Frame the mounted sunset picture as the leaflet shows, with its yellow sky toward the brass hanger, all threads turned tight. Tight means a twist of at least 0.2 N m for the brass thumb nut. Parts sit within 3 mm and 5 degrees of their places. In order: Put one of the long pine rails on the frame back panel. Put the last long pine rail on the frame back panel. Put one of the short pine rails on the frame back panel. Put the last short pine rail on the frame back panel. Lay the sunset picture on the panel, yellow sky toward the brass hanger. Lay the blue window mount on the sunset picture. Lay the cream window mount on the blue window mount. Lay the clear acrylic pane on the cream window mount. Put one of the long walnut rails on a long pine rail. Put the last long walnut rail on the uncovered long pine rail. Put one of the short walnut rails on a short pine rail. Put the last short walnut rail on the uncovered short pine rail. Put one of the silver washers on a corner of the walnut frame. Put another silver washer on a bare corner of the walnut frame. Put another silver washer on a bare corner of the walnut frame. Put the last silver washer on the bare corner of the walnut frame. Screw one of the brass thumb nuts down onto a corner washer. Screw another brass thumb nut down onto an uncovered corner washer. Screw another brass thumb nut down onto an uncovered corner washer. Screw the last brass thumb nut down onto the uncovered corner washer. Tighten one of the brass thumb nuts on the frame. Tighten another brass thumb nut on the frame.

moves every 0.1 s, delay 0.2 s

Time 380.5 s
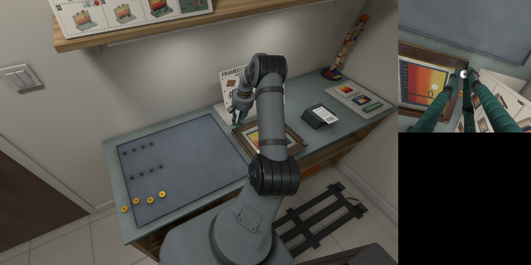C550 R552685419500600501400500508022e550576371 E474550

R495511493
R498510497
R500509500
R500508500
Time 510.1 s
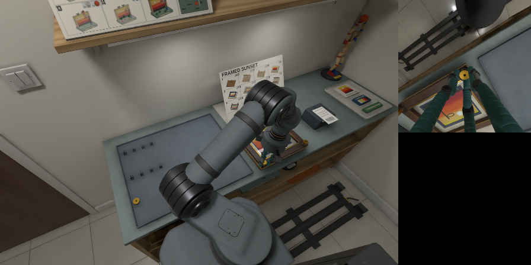C550 R575690364500600500419500441026e541576337 E474550

R500500500500554500495
R500500500500554500500
R500500500501554500500
R500500500501554500500
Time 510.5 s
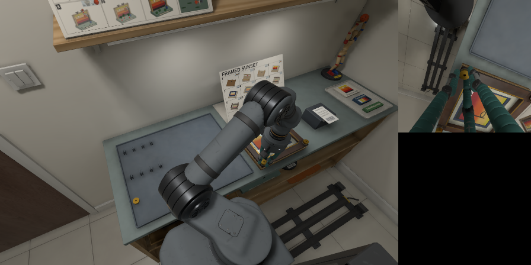C550 R575689363500600500400500509025e541576336 E474550

R500500500500554500500
R500500500500554500500e498504497
R500500500500554500500
R500500500500553500500
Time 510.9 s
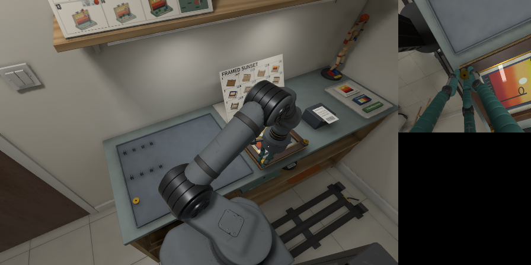C550 R575689364500600500439500579025e541576336 E474550

R500500500500553500500
R500500500500554500500
R500500500500554500500
R500500500500554500500
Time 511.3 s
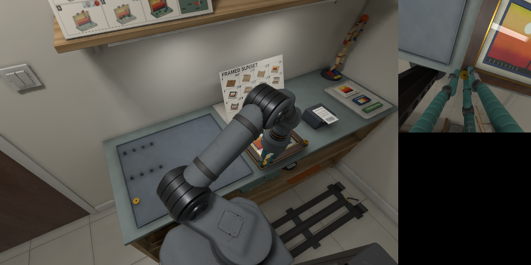C550 R575690363500600500515500599025e541577336 E474550

R500500500500551500500
R500500500500533500500
R500500500500513500500
hold
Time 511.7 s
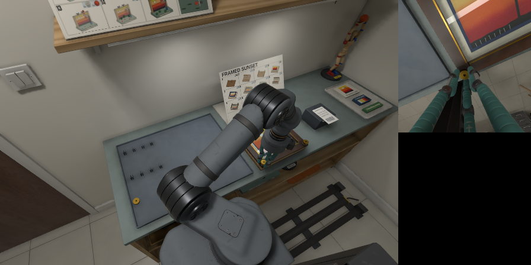C550 R575690364500600500580500560025e541577336 E474550

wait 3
R500501500
hold
hold
R500501500500501500510
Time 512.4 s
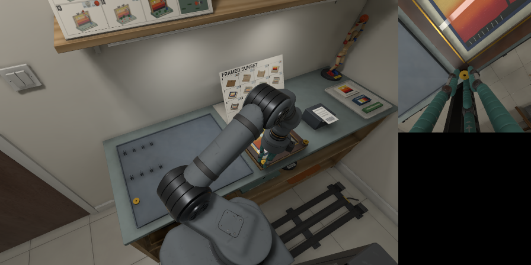C550 R575690364500600500586500551026e541577336 E474550

hold
hold
hold
hold
hold
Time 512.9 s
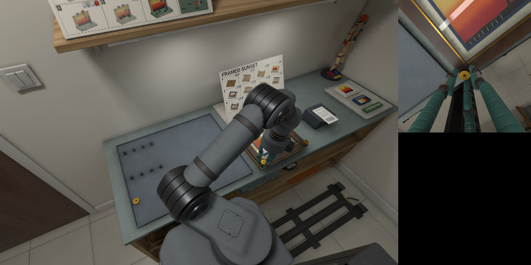C550 R575690363500600500586501550036e541578336 E474550

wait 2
R495488498500498500497e492494493
R486478496500495500500
R470481491500488499500
R455491487500482500500
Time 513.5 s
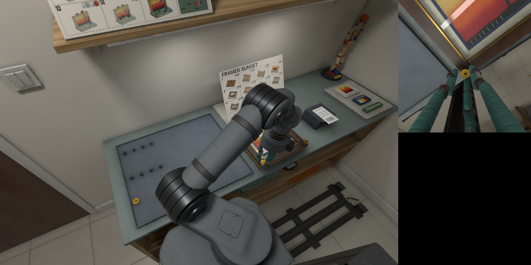C550 R574687363500600500585500552033e539577334 E474550

R448497485500479500500
R448500484499478500500e471481489
R448500484499478500500
R447500485499479501500
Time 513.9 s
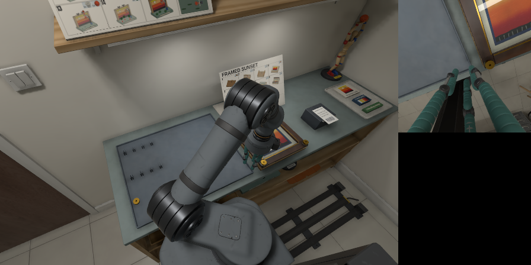C550 R555683358501600501568499573033e527568328 E474550

R447500485499479501500
R448500484499479501500
R448500485499479501500
R447500485500479501500
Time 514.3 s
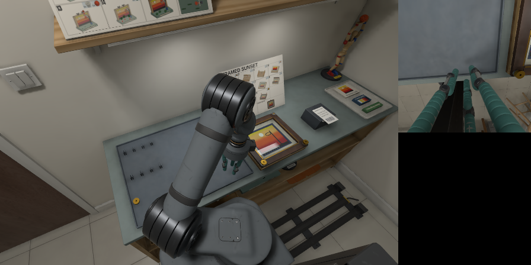C550 R531683351501600500541499591033e514561323 E474550

R447500484500478501500
R447500484499478501500e471498485
R447500485499479500500
R448500484500479500500
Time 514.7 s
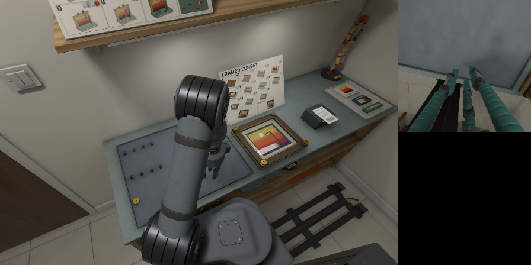C550 R508683344500600500509500600033e501558317 E474550

R447500484500479501500
R447500485500479501500
R447500485500479501500
R448500485500479501500
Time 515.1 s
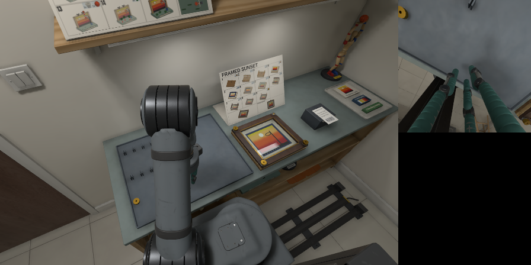C550 R485683338501600500476500597033e487557310 E474550

R447500485499479501500
R447500484499478501500
R447500485500478501500e472505484
R448501485500479501500e473507484
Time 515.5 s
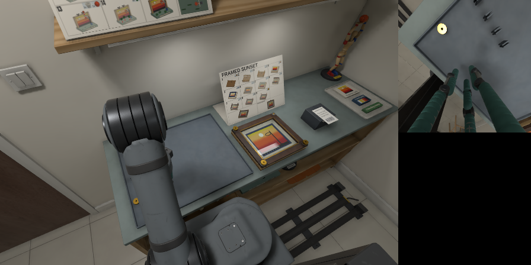C550 R462683331501600500447501585033e473558305 E474550

R450505485500480501500e473511487
R454511487499482502500
R469518492499488502500
R486522497500494501500
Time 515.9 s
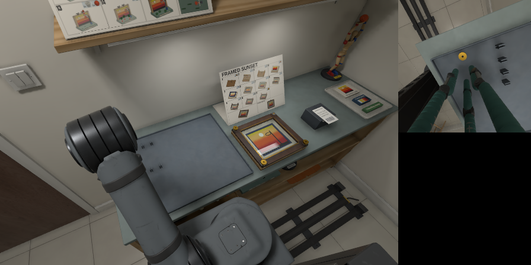C550 R440684325501600500423501563033e460561298 E474550

R496515500
hold
hold
hold
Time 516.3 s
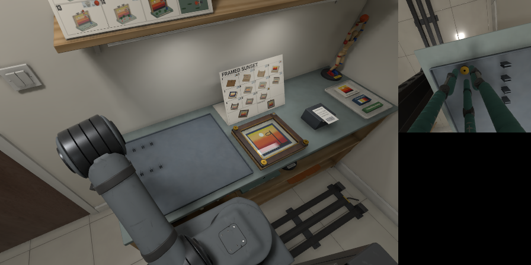C550 R434691323501600500418501557033e453567299 E474550

hold
hold
hold
R501510500
R502520500
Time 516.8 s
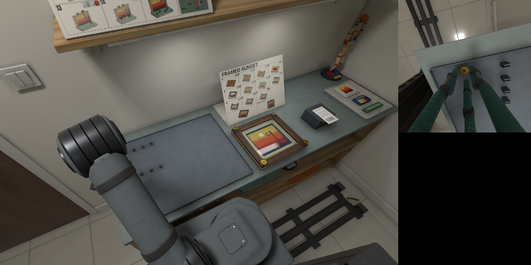C550 R434691323500600500418500557033e453567299 E474550

R501520501
R501515501
R501508500
hold
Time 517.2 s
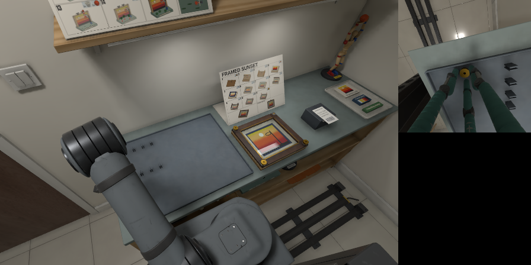C550 R434697323500600500418500557033e452571302 E474550

hold
hold
hold
R500501500500500500483
hold
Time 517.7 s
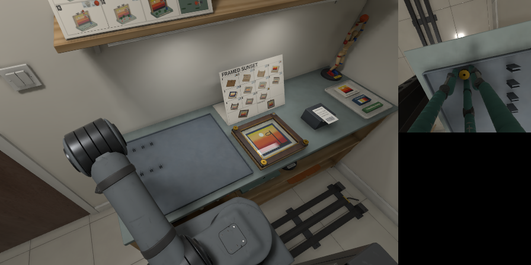C550 R434699323500600500418500557033e451573303 E474550

hold
hold
hold
hold
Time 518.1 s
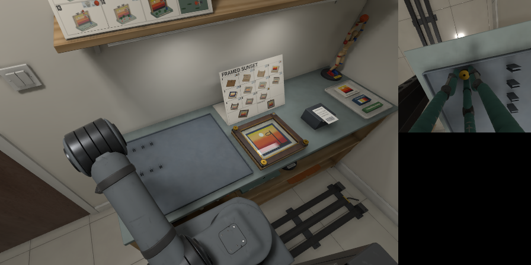C550 R434699323500600500418500557025e451573303 E474550

hold
hold
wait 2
R500492500
R500481500
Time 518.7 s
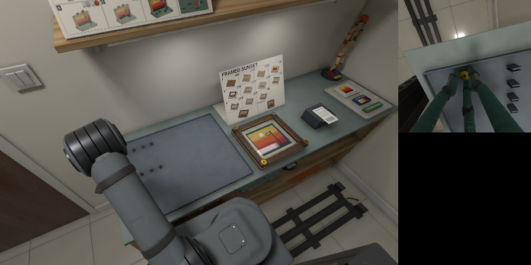C550 R434699323500600500418500557024e451573303 E474550

R500472500
R500468499
R500472500
R500480500
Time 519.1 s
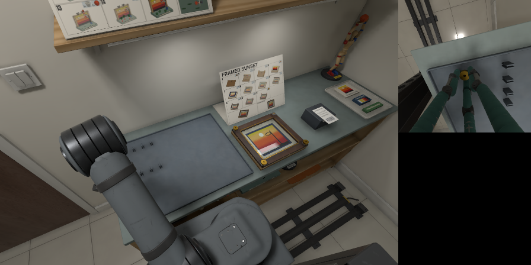C550 R434692323500600500418500557024e453567300 E474550

R500490500
hold
hold
hold
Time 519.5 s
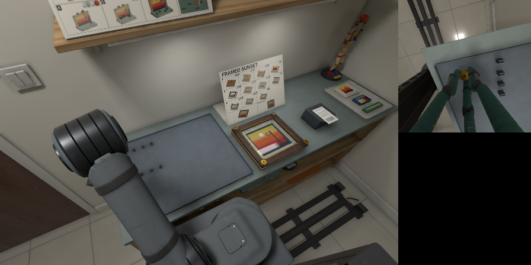C550 R434683323500600500418500557024e456561297 E474550

B500496500
B500485500
B500471500
B500458500
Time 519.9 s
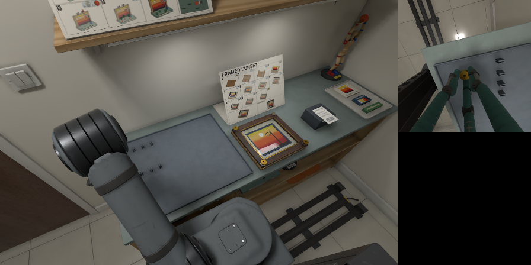C550 R435683323500600500418500557024e457561297 E474550

B501448499
B501442499
B500442500
B500446500
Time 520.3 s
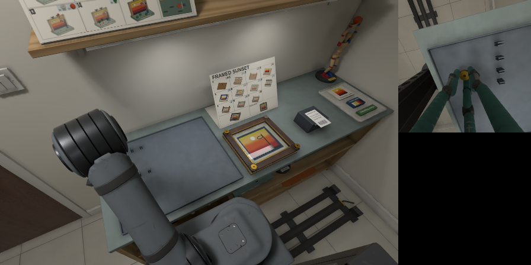C550 R434683323500600500418500557024e456561297 E474550

B500455500
B500466500
B500480500
hold
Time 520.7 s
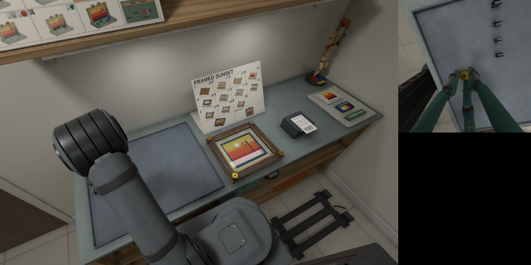C550 R434683323500600500418500557024e456561297 E474550

hold
hold
hold
hold
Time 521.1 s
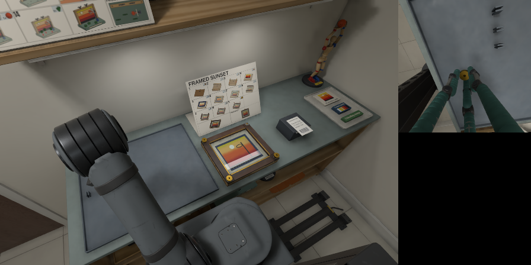C550 R434683323500600500418500557024e456561297 E474550

hold
hold
R510500509500494500500
R523500518500488500500
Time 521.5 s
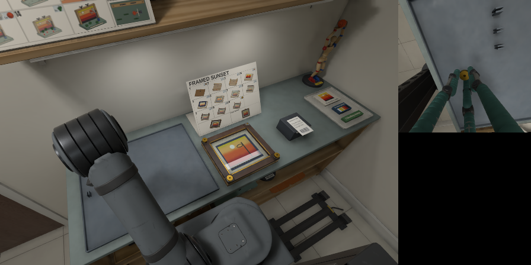C550 R434683323500600500418500557024e456561297 E474550

R533500527500484500500
R539500532500480500500
R542500534500479499500
R542500534500478499500
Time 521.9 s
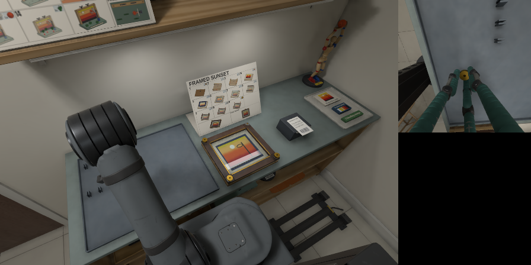C550 R443683330500600500410500543024e461560302 E474550

R542500534500478499500
R542500534500478500500e525501524
R542500535500478500500
R542499534500478499500
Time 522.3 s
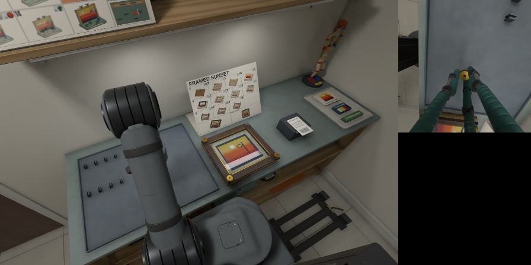C550 R461683345500600500401500512024e471559315 E474550

R542500534500477499500
R542500534500477499500
R542500534500478500500
R542500534501478500500
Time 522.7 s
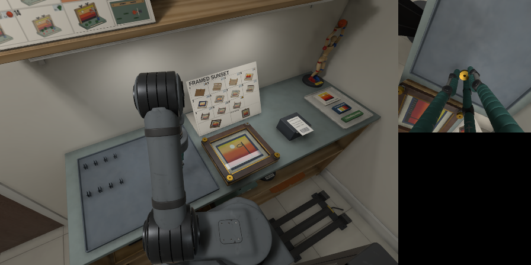C550 R480683360500600500402500478024e482560326 E474550

R542500535501478500500
R542500534501478500500e526510523
R542500534501478500500e526511522
R542500533501478499500
